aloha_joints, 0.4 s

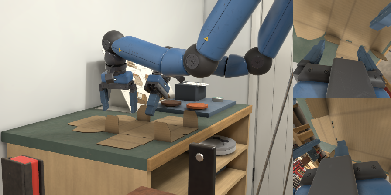R joints -14 16 82 33 -89 17, 525 22 72, 0 57 -82, -1 -82 -57, 0. L joints -7 26 78 11 -100 -72, 592 111 96, 3 -19 -98, -99 -16 0, 93. Torso joints 801. Base. Camera -188 1291 371, 49 -86 -17, -87 -50 1
[-0.123, 0.450, 1.364, 0.189, -1.752, -1.250, 0.99, -0.244, 0.288, 1.424, 0.584, -1.549, 0.288, 0.00, 0.801, 0.000, 0.000, 0.000]

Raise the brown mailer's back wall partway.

[-0.125, 0.534, 1.231, 0.176, -1.741, -1.427, 0.99, -0.244, 0.285, 1.428, 0.584, -1.547, 0.288, 0.00, 0.801, 0.000, 0.000, 0.000]
